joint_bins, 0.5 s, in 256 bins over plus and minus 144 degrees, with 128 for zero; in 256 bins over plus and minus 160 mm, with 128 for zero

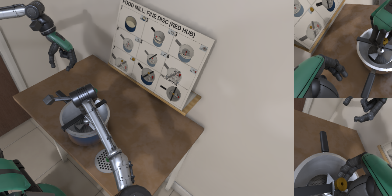R joints 72 42 -66 123 64 -69 21, 423 2 150, 0 3 -100, 58 82 3, 22, tips 15 29 124, 24 66 125, 7 66 125, -10 43 56, -22 42 51. L joints 102 63 -83 104 106 -77 8, 466 192 225, -35 -4 -94, -74 62 25, 40, tips 15 -19 125, 24 -74 125, 6 -74 126, -10 -40 66, -21 -39 59. Torso joints 238. Base. Camera 152 -478 804, 55 39 -74, 65 -75 10

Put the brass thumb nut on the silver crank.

128 128 128 128 128 128 128 95 128 121 128 128 133 128 128 132 128 128 126 131 127 127 130 128 128 128 128 128 128 128 106 128 128 128 128 128 128 128 128 128 128 128 128 128 128 128 128 128 128 128
